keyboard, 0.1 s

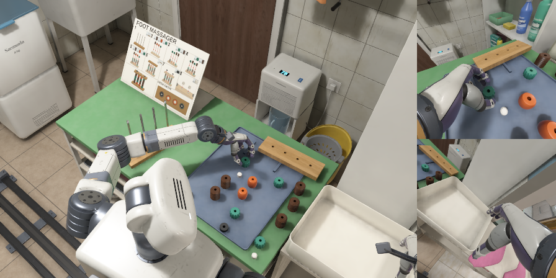R 485 914 371, 0 100 0, 48 0 88, 96, tips 15 -12 123, 21 106 124, 4 106 125, -13 107 122, -28 104 102. L 144 1142 877, 35 87 -36, -71 0 -70, 42, tips 15 -18 125, 24 -75 126, 7 -75 126, -10 -41 66, -21 -39 59. Base. Camera 1186, 0 76 65, 100 0 0

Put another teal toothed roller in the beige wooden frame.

L> d1 f4 x8 thumb 0 -3 0 index 0 4 0 middle 0 3 0
